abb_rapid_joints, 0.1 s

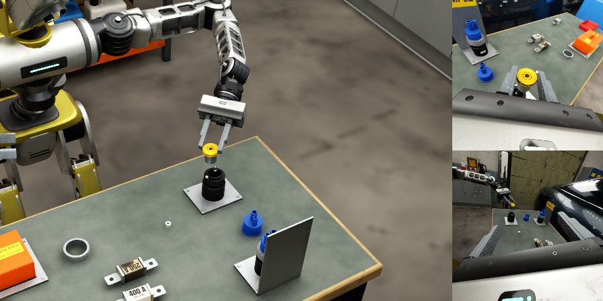R joints 31 40 13 118 -68 76 -49, 403 -189 304, 33 94 -7, 87 -27 42, 110. L joints 74 90 -74 116 -53 33 -44, 462 271 167, 60 -67 -44, -75 -66 -4, 37. Torso joints 364. Base. Camera 1586 -510 1349, -61 45 -66, 53 84 8
T_ROB_R: MoveAbsJ [31.4,40.0,12.9,118.4,-68.3,76.1,-49.2], vmax, fine, tool0;
T_ROB_R: g_MoveTo 110.0;
T_ROB_L: MoveAbsJ [74.0,90.1,-73.6,116.5,-53.3,33.4,-44.0], vmax, fine, tool0;
T_ROB_L: g_MoveTo 37.0;
Set_torso [363.7];
Set_base [0.0,0.0,0.0];

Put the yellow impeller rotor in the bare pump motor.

T_ROB_R: MoveAbsJ [31.4,40.0,13.0,118.4,-68.2,76.1,-49.2], vmax, fine, tool0;
T_ROB_L: MoveAbsJ [71.8,92.0,-75.8,115.2,-41.1,28.0,-55.5], vmax, fine, tool0;
T_ROB_L: g_MoveTo 27.1;
Set_base [-0.2,0.0,0.0];
